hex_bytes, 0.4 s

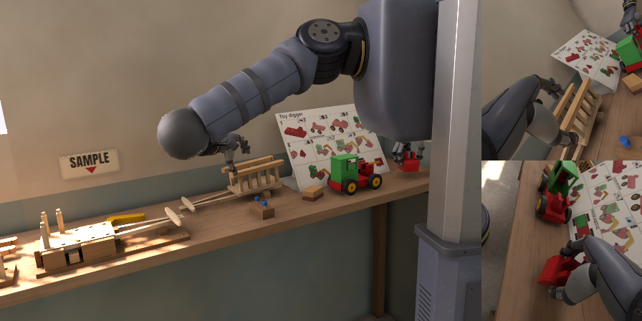R 595 381 1366, 0 100 0, -100 0 2, 46, tips 15 16 124, 24 77 125, 6 77 125, -10 40 60, -21 40 55. L -21 284 1154, 29 82 49, -42 57 -71, 72, tips 15 -3 125, 24 -90 126, 7 -90 126, -10 -40 66, -21 -38 59. Base. Camera 443, -2 24 97, 100 7 0

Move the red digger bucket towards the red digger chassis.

82F8A2801809802B50A847F772F82E80686D80E80686181F8028117DB7FC80E7E2800800800800800800401800800800800800800800800800800800800800800800800800800
